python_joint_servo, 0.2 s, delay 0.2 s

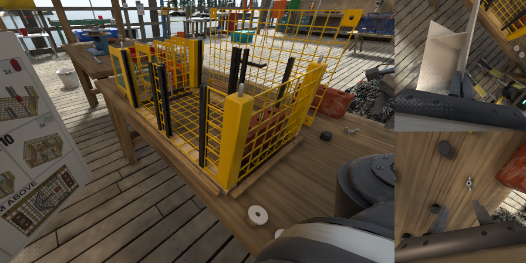R joints 70 120 -72 65 -87 86 -95, 85 -767 818, 0 -17 -99, 66 -74 13, 57. L joints 116 43 -65 105 -62 104 18, 362 128 1028, 19 -29 -94, -83 -56 0, 3. Torso joints 196. Base. Head -40 36. Camera 107 -56 1085, 62 -52 -59, -64 -77 0
right.servo_j([1.221, 2.089, -1.265, 1.126, -1.515, 1.508, -1.655])
right.gripper.move(0.057)
left.servo_j([2.027, 0.754, -1.141, 1.832, -1.085, 1.815, 0.310])
left.gripper.move(0.003)
torso.move(0.196)
base.move(0.000, 0.000, 0.000)
head.move(-0.698, 0.628)

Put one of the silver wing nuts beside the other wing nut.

right.servo_j([1.109, 1.939, -1.220, 1.135, -1.634, 1.484, -1.845])
right.gripper.move(0.054)
left.servo_j([2.030, 0.753, -1.141, 1.831, -1.086, 1.817, 0.310])
left.gripper.move(0.000)
